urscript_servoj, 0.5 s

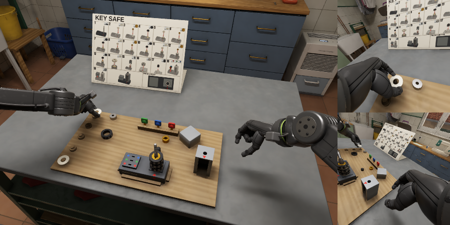R joints 103 73 -110 102 117 -44 0, 509 -267 141, -17 37 -91, 91 42 0, 19, tips 12 17 105, 13 61 105, 5 36 62, -8 34 55, -17 32 50. L joints 99 48 -123 100 39 -51 131, 619 240 59, 30 -34 -89, -75 -67 0, 18, tips 12 -18 104, 12 -61 105, 5 -38 53, -8 -34 49, -18 -33 44. Torso joints 723. Base. Camera 82 -174 638, 70 18 -69, 24 -97 -1
servoj([1.7994, 1.2743, -1.9231, 1.7884, 2.0342, -0.7629, -0.0083]) # right
rq_move(196) # right
set_thumb([0.012, 0.017, 0.105]) # right
set_index([0.013, 0.061, 0.105]) # right
set_middle([0.005, 0.036, 0.062]) # right
set_ring([-0.008, 0.034, 0.055]) # right
set_little([-0.017, 0.032, 0.050]) # right
servoj([1.7323, 0.8430, -2.1513, 1.7497, 0.6876, -0.8890, 2.2820]) # left
rq_move(197) # left
set_thumb([0.012, -0.018, 0.104]) # left
set_index([0.012, -0.061, 0.105]) # left
set_middle([0.005, -0.038, 0.053]) # left
set_ring([-0.008, -0.034, 0.049]) # left
set_little([-0.018, -0.033, 0.044]) # left
set_torso([0.723])
set_base([0.000, 0.000, 0.0000])

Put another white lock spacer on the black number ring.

servoj([1.7978, 1.2739, -1.9237, 1.7876, 2.0345, -0.7610, -0.0097]) # right
set_thumb([0.012, 0.018, 0.105]) # right
set_index([0.012, 0.060, 0.105]) # right
set_middle([0.005, 0.037, 0.062]) # right
servoj([1.8496, 0.7853, -2.1016, 2.0617, 0.7381, -0.9691, 2.2241]) # left
rq_move(243) # left
set_thumb([0.013, -0.029, 0.102]) # left
set_index([0.014, -0.050, 0.103]) # left
set_ring([-0.008, -0.034, 0.048]) # left
set_little([-0.018, -0.035, 0.043]) # left
set_base([0.000, 0.000, 0.0001])
